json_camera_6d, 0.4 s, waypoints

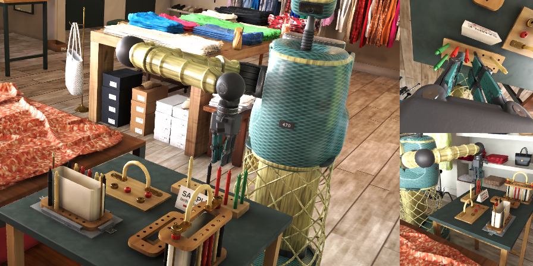R 68 76 1563, -10 93 36, -83 -28 48, 20. Base. Camera 801, 10 -93 -36
{"arm": {"position": [0.068, 0.076, 1.563], "rotation": [-0.540, 0.248, -0.804, -0.835, -0.276, 0.476], "gripper": 0.020}, "base": [0.000, 0.000, 0.000]}

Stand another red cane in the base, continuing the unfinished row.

{"arm": {"position": [0.065, 0.106, 1.575], "rotation": [-0.540, 0.250, -0.803, -0.835, -0.275, 0.476], "gripper": 0.021}, "base": [0.000, 0.000, 0.000]}
